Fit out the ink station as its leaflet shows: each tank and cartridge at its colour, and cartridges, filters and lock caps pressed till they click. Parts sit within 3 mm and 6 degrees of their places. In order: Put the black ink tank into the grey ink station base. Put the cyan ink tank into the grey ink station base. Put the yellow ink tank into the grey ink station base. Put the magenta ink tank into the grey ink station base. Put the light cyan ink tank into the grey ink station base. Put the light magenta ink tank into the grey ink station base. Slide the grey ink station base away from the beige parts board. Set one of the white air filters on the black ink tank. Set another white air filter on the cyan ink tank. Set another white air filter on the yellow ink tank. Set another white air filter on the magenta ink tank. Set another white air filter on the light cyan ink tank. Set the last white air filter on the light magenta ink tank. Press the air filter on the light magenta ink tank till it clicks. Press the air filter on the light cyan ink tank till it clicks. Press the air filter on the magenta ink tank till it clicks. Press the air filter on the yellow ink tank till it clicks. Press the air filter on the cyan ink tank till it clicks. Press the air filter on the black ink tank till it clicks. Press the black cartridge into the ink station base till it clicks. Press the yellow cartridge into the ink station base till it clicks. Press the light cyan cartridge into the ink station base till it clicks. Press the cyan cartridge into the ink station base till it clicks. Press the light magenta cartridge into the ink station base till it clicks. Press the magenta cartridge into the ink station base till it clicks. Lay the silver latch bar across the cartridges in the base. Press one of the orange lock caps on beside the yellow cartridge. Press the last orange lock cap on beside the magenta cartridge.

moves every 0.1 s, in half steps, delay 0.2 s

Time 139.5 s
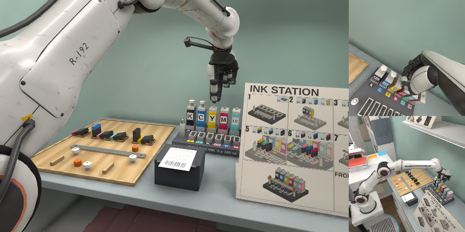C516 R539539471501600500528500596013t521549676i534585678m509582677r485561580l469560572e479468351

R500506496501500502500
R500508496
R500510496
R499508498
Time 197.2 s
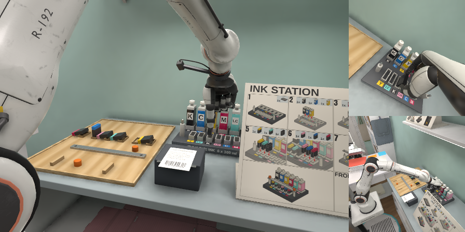C516 R533557444500600500528500596022t521537677i522597678m509564589r485560579l469560572e472454333

hold
hold
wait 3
R497496499
hold
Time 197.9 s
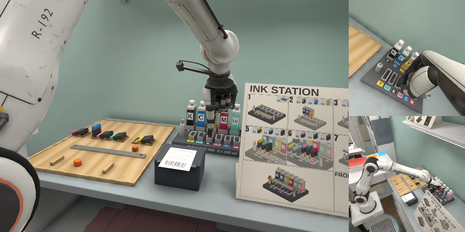C516 R533557444501600500528500596022t521537677i522597678m509564589r485560579l469560572e472454333

hold
hold
R502504499t501518496i502482496m500500502r500500501l501499501
R504508498503498501500t502529491i504472491
R501512497t503533490i505469490m500500501
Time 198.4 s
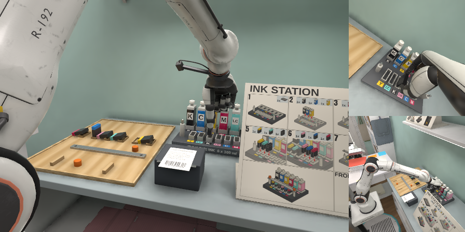C516 R533557444501600500528499596022t521537677i522597678m509564589r485560580l469560573e472454334

R501512497t503533490i505468490r500501499
R498514496m500500499l500500499
R498516496
R498522496
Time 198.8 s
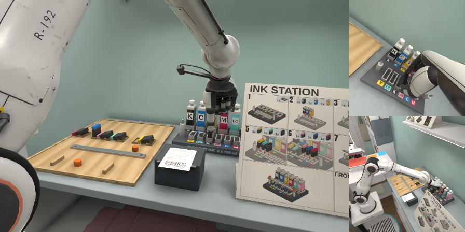C516 R533559444500600502527498596021t521538676i523596678m509564590r486561580l469559573e473454334

R498522496
hold
hold
hold
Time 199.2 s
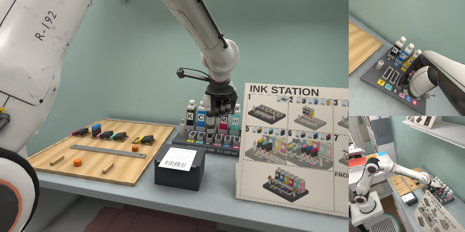C516 R533561444501600502527498596021t521538676i522596678m509564589r486561580l469559572e473455335

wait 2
R496516497t504539486i505462486
R494518496t504540486i505461485
R494522496i506461485
R495524496t505540486
R495526496
R495526496
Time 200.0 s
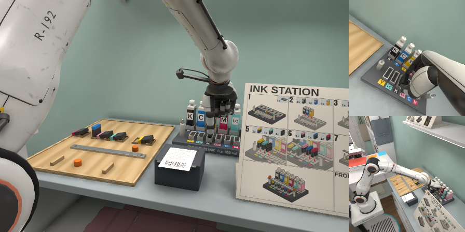C516 R533562444501600502527498596021t521538676i521596678m509564589r486561580l469559572e473455335

hold
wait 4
R496516497
R496510497
R499504498
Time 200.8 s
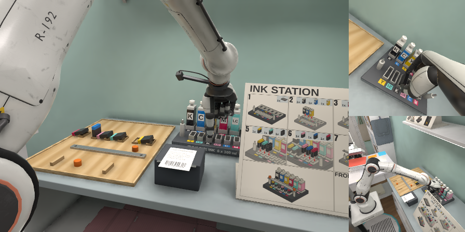C516 R533563444501600502527498596020t521538676i522596678m509564589r486561580l469559572e473455335

R500498500
R500496500
R499494498
hold
